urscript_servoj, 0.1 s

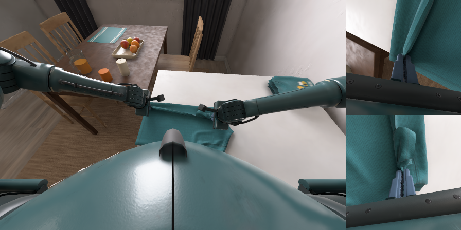R joints 93 47 -126 126 -142 66 13, 424 -196 813, 49 -5 -87, 87 -8 49, 4. L joints 92 33 -122 109 46 -56 2, 496 125 807, 49 -5 -87, -86 8 -50, 4. Torso joints 367. Base. Head 0 54. Camera 102 0 1284, 58 0 -81, 0 -100 0
servoj([1.6191, 0.8129, -2.1925, 2.1950, -2.4775, 1.1477, 0.2340]) # right
rq_move(246) # right
servoj([1.6036, 0.5762, -2.1315, 1.8993, 0.7994, -0.9736, 0.0266]) # left
rq_move(246) # left
set_torso([0.367])
set_base([0.000, 0.000, 0.0000])
set_head([0.0007, 0.9484])

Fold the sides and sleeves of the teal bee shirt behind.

servoj([1.6256, 0.8087, -2.1893, 2.1793, -2.4331, 1.1342, 0.2077]) # right
rq_move(240) # right
servoj([1.6093, 0.5725, -2.1310, 1.8868, 0.8445, -0.9642, -0.0020]) # left
rq_move(241) # left
set_base([0.000, 0.000, 0.0004])
